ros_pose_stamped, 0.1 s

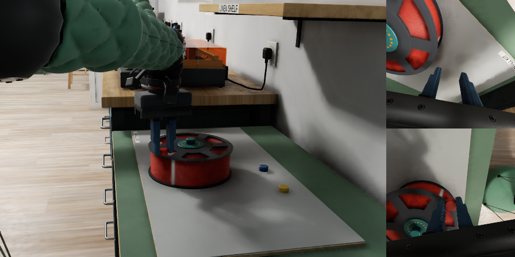R 576 -282 101, 0 0 -100, -99 -16 0, 20. L 639 -77 112, 29 10 -95, -35 94 -1, 36. Camera 389 -1077 388, 29 91 -29, 96 -29 3
right_pose: {position: {x: 0.5761, y: -0.2817, z: 0.1007}, orientation: {x: 0.761, y: -0.649, z: 0.000, w: 0.001}}
right_gripper: {position: 0.0204}
left_pose: {position: {x: 0.6390, y: -0.0770, z: 0.1122}, orientation: {x: -0.177, y: 0.972, z: 0.026, w: 0.155}}
left_gripper: {position: 0.0355}

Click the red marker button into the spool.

right_pose: {position: {x: 0.5845, y: -0.2326, z: 0.1082}, orientation: {x: 0.761, y: -0.649, z: -0.001, w: -0.001}}
right_gripper: {position: 0.0002}
left_pose: {position: {x: 0.6327, y: -0.0295, z: 0.1078}, orientation: {x: -0.178, y: 0.972, z: 0.028, w: 0.154}}
